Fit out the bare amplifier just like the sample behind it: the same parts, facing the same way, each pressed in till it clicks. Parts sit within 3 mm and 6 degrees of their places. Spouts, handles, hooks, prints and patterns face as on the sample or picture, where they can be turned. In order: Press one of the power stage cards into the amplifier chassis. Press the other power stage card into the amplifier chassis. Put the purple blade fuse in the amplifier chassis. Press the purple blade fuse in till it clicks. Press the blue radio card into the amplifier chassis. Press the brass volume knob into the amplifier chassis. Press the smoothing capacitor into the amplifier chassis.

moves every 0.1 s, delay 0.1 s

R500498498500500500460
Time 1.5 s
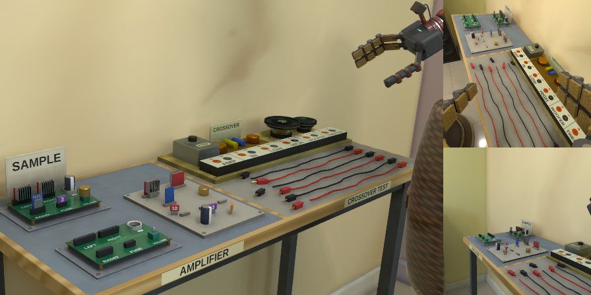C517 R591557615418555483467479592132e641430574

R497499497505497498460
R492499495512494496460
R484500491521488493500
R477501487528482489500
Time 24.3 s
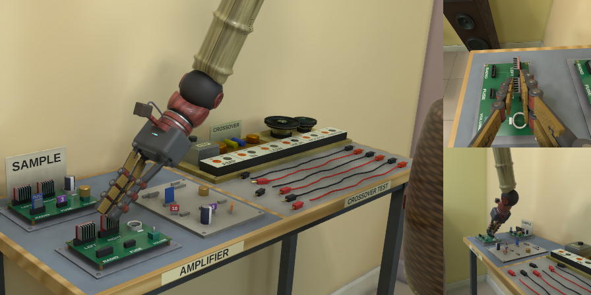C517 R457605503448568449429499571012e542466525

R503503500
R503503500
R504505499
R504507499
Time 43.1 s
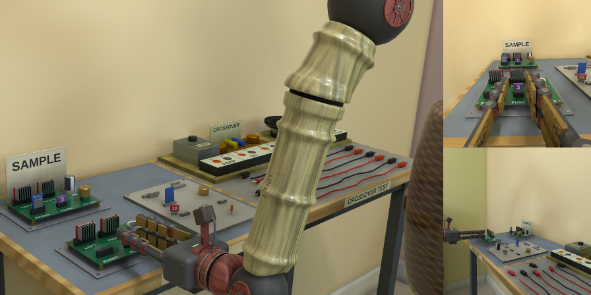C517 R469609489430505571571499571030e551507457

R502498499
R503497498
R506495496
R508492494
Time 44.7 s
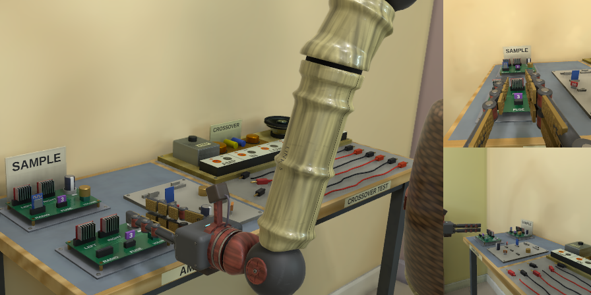C517 R473599485430512570571505570030e554493455

R499496504469505501500
R498496505465508500500
R498497505465510500470
R497497505466512499500
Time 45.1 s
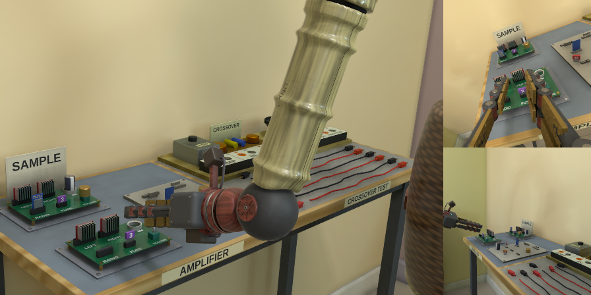C517 R473599486435538566576531557030e556479460

R497498505466514498500
R497498505467516497500
R497498505468517496500
R497498506470519495500
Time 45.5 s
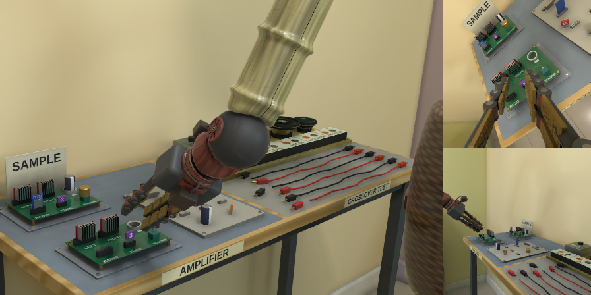C517 R471599488448568552585548522026e557463470

R496499506471521494500
R496500506472522493500
R496501505474522492500
R496501505476522490500
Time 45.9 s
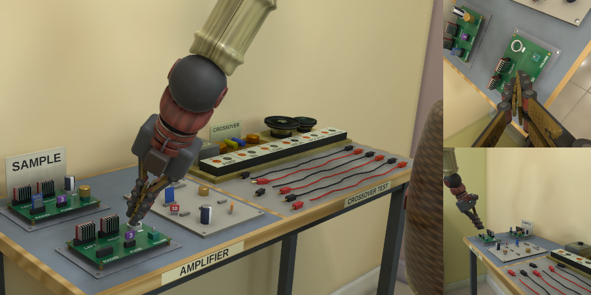C517 R468599490470591530588538473000e550452482

R497502505478523489500
R497503505480523488500
R499504505481522487500
R500506503485518489500
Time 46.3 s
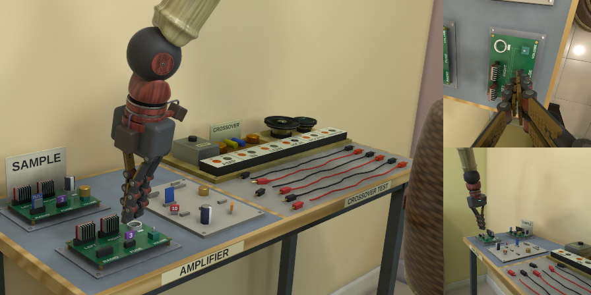C517 R466600492489599512580516442000e543451489

R502508501490512492500
R503507499495506495500
hold
hold
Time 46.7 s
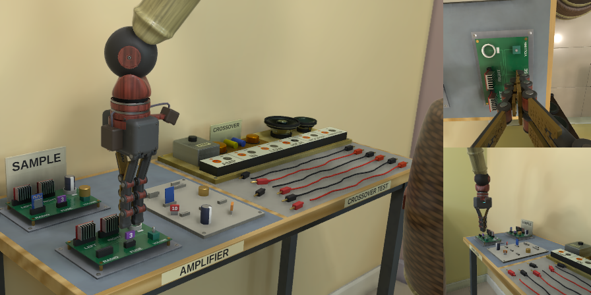C517 R466603492500600501571500429000e537456495

hold
hold
hold
R502503501499500500500
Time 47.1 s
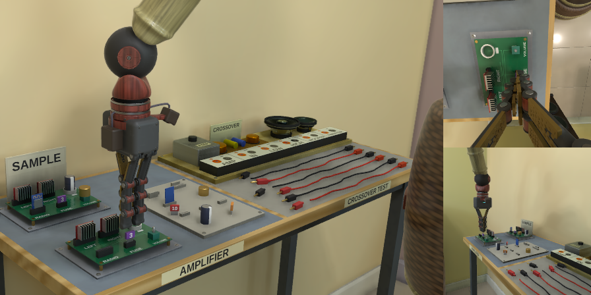C517 R466603492500600501571500429000e537456495

R502507501
R502506502499499501500
R501501501
hold
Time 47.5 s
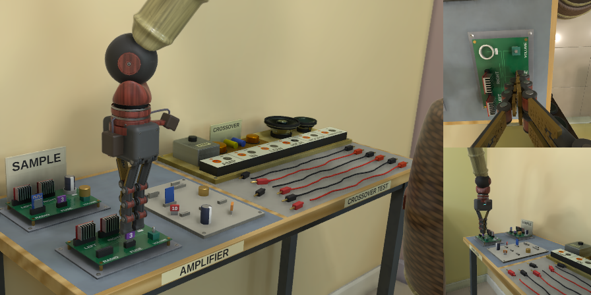C517 R466606493500600499571500430000e536457496

hold
hold
hold
R501500500
R501503501
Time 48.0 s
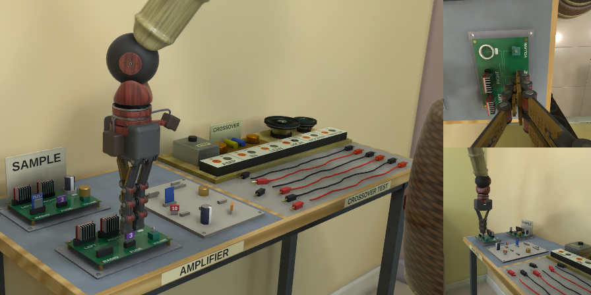C517 R466606493500600499571500430000e536457496

R502504501
R502504501
R503507500
R504509500
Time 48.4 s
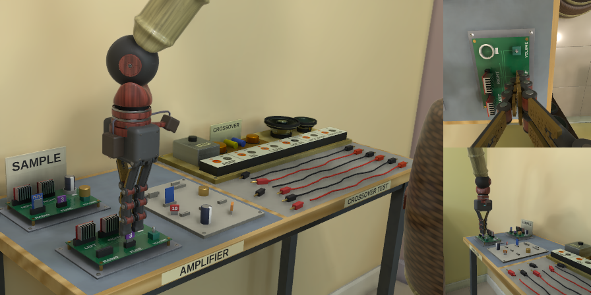C517 R466606493499600499572500430000e536458496

R505511500
R506513500
R507515500
R508517500
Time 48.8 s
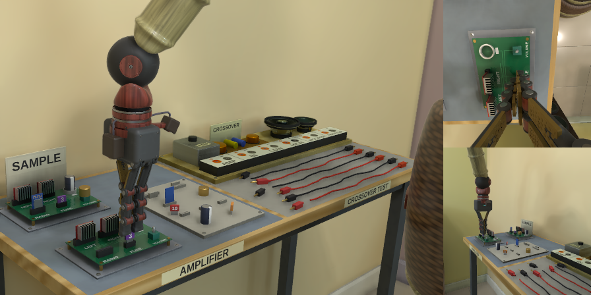C517 R466607493499600500572501430000e536459496

R509519500
R510520500
R510522500
R510521501
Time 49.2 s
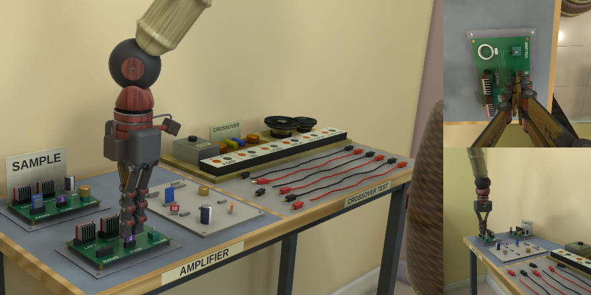C517 R466608493498600499572501430000e535460496

R501498501500500500500
R502498501500500499500
hold
hold
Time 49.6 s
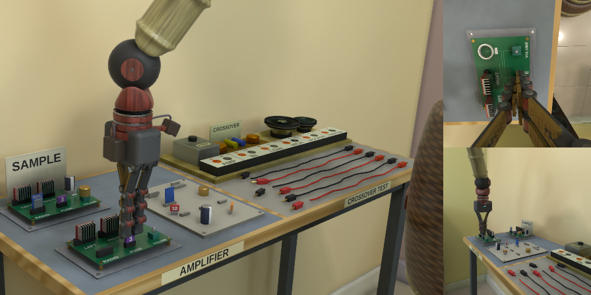C517 R466608493498600500572501430000e536459496

hold
hold
R503497501500500499500
R502489502
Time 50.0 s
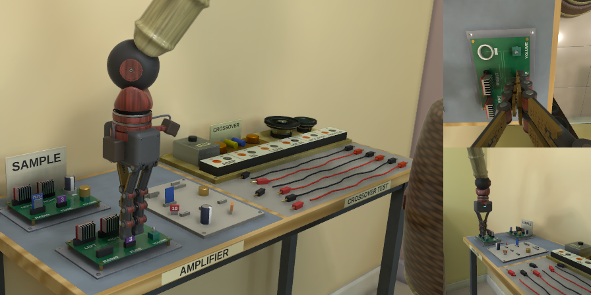C517 R466608493499600500572501430000e536459496

R502479506501500498500
R505474518505500494500
R509476531510501490523
R511481540513501487500
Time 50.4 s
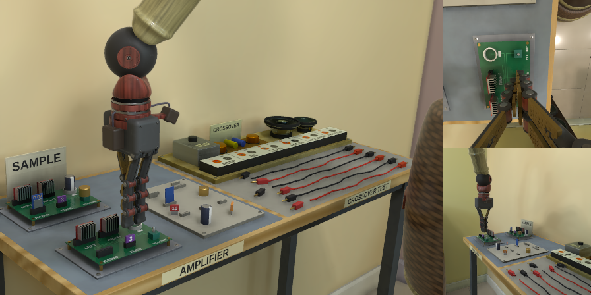C517 R467602496503600502572499430000e537455496

R511486543514500486500
R512491543514500485500
R511494543514500486500
R512495543514500486500
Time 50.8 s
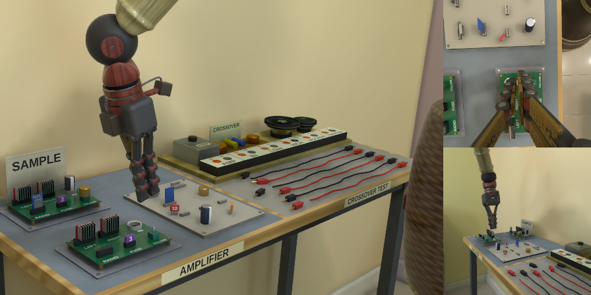C517 R471597512521596520571499430005e534459499

R513497543514500486500
R513499543515500486500
R512501543515499486500
R511503541514499487500
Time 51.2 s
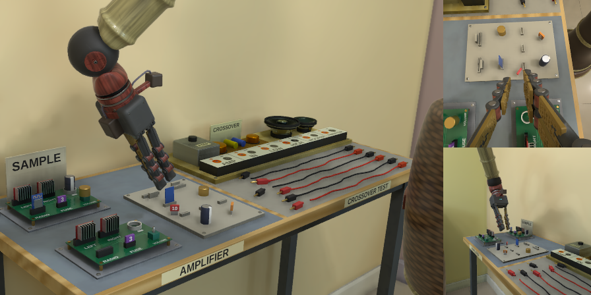C517 R475596531540583539571499429023e528472502

R510505536512500488500
R509509526509500492500
R506511516505500495500
R504507507503499498500
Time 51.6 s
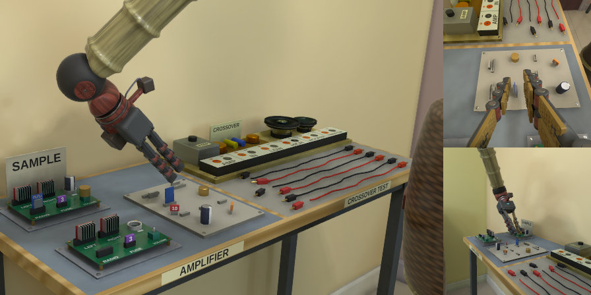C517 R478599544551570550571499429023e524484505

hold
hold
hold
hold
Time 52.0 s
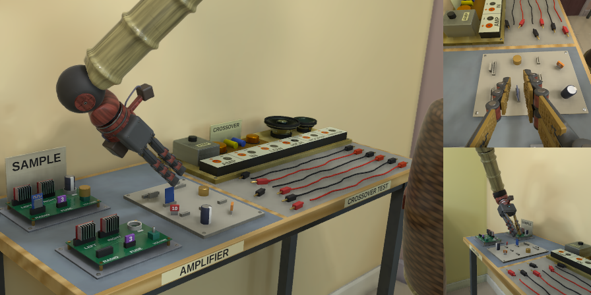C517 R478600545552569551571499430023e524485505

R501506501
R501512501500501501500
R502516501
R501512501
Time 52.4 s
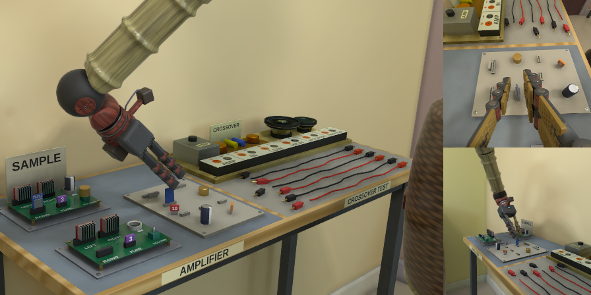C517 R478603545552569551571499429023e523488505

R502510501
R502507500
R501504500
hold
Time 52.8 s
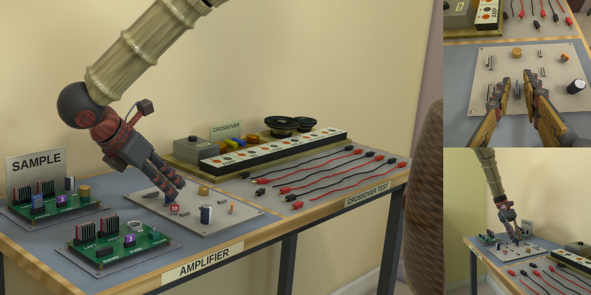C517 R478608545552569551570500429023e523492505

R501500501
hold
R502499501500500500477
hold
